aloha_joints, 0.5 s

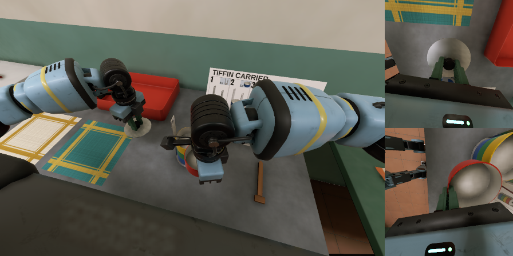R joints 111 9 -92 114 -91 89 -5, 331 27 171, 0 -1 -100, 94 34 0, 3. L joints 95 58 -78 106 -99 91 -53, 475 316 136, 1 1 -100, 98 -18 1, 24. Torso joints 453. Base. Head 14 50. Camera 160 19 564, 62 16 -77, 24 -97 0
[1.658, 1.015, -1.353, 1.855, -1.727, 1.595, -0.926, 0.22, 1.931, 0.160, -1.601, 1.992, -1.584, 1.555, -0.086, 0.03, 0.453, 0.000, 0.000, 0.000, 0.244, 0.872]

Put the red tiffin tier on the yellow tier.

[1.695, 1.107, -1.310, 1.981, -1.661, 1.658, -0.892, 0.00, 1.937, -0.006, -1.587, 1.776, -1.574, 1.562, -0.137, 0.01, 0.453, 0.000, 0.000, 0.000, 0.243, 0.872]
